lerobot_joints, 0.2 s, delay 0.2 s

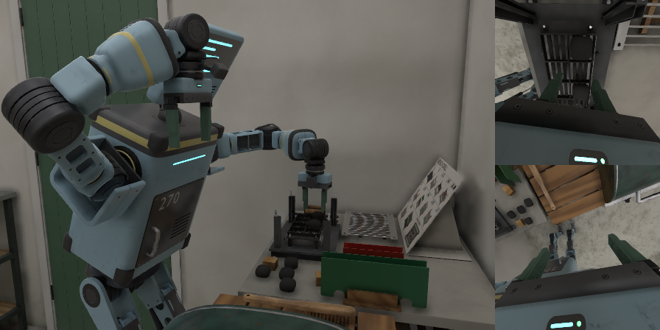R joints 158 54 -88 110 -48 115 -114, 325 -266 442, 0 0 -100, 0 -100 0, 110. L joints 117 74 -98 116 91 -88 127, 417 380 130, -1 0 -100, 100 -8 -1, 54. Torso joints 453. Base. Camera 772 -968 532, -41 90 -18, 91 41 -2
{"right_j1.pos": 157.8, "right_j2.pos": 54.3, "right_j3.pos": -88.3, "right_j4.pos": 110.3, "right_j5.pos": -47.6, "right_j6.pos": 115.1, "right_j7.pos": -113.5, "right_grip.pos": 100, "left_j1.pos": 117.3, "left_j2.pos": 73.5, "left_j3.pos": -97.8, "left_j4.pos": 115.7, "left_j5.pos": 91.1, "left_j6.pos": -87.9, "left_j7.pos": 127.4, "left_grip.pos": 49, "t1.pos": 453.1, "forward.pos": 0.0, "left.pos": 0.0, "turn_left.pos": 0.0}

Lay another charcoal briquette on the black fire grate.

{"right_j1.pos": 157.8, "right_j2.pos": 54.3, "right_j3.pos": -88.3, "right_j4.pos": 110.3, "right_j5.pos": -47.6, "right_j6.pos": 115.1, "right_j7.pos": -113.6, "right_grip.pos": 100, "left_j1.pos": 117.4, "left_j2.pos": 64.6, "left_j3.pos": -98.7, "left_j4.pos": 119.4, "left_j5.pos": 91.1, "left_j6.pos": -86.4, "left_j7.pos": 122.3, "left_grip.pos": 49, "t1.pos": 453.0, "forward.pos": 0.0, "left.pos": 0.0, "turn_left.pos": 0.0}
